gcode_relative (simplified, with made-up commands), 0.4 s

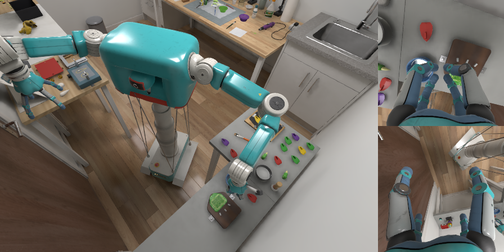R 413 -234 437, 0 0 -100, 0 100 0, 126, tips 0 -73 123, 72 0 123, 0 72 123, -72 0 123. L 386 559 103, 3 17 -99, 85 52 11, 18, tips 0 16 123, 16 0 123, 0 -16 123, -16 0 123. Base. Camera 663 420 965, -52 -18 -83, -33 94 1

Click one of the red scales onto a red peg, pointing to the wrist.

T1 G91 G1 X-1.3 Y0.8 Z0.1
T2 G91 G1 X-1.4 Y0.0 Z0.4 A0.0 B0.0 C0.0 S18.8
M100 (base) 0.9 -1.5 1.4
